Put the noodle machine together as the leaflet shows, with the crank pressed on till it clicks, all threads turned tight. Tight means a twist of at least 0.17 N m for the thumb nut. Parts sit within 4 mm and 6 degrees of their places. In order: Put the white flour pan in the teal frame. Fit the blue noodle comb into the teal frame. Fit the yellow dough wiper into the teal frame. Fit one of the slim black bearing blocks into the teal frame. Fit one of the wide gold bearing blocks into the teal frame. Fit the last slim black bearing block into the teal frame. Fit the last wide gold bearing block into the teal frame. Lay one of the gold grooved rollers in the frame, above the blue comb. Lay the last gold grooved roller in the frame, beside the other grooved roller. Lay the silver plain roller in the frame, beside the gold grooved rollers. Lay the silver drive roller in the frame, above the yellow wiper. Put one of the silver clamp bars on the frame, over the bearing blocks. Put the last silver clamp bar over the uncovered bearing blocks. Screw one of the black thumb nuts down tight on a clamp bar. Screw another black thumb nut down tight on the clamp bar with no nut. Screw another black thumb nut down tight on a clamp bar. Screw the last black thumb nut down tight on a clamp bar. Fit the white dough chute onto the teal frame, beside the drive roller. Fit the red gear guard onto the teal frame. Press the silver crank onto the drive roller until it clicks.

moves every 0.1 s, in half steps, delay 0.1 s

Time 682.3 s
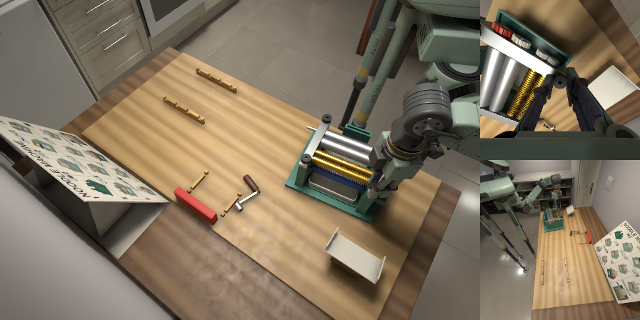C556 R570653339500600500507500400023e653623326

hold
hold
hold
hold
R501478498
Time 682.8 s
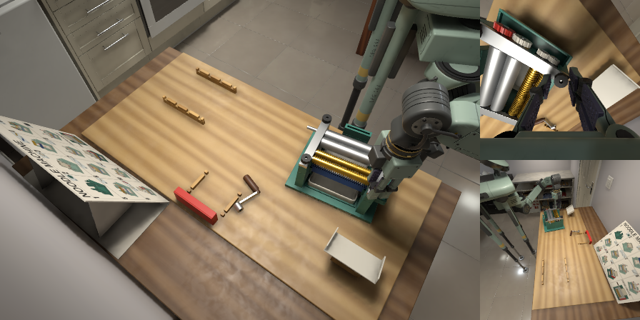C556 R569652339500600500506500400032e653623326

R501458493497496503488
R499458463490478510500
R498472429483458517500
R497498405480444525500
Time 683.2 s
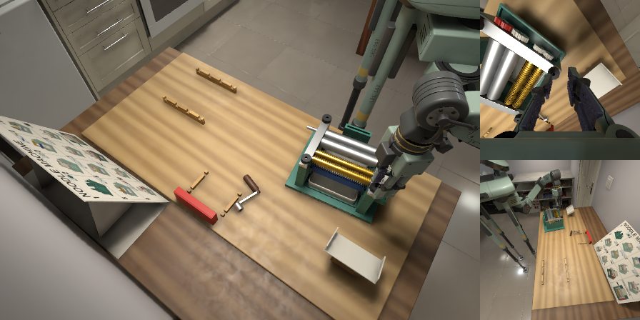C556 R569645333496600494518495402024e653620327

R496520394478436531500e556510517
R498534395479438535500
R498538401481442536500
R497534418486452533500
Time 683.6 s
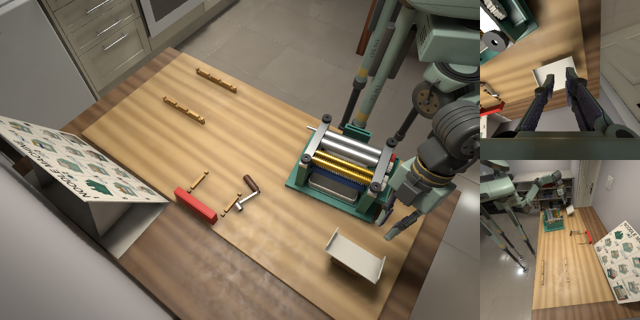C556 R569650311480595475561491421020e664622331

R496530432490462528500
R497524456492476519500
R499520476496486512500
R500512490
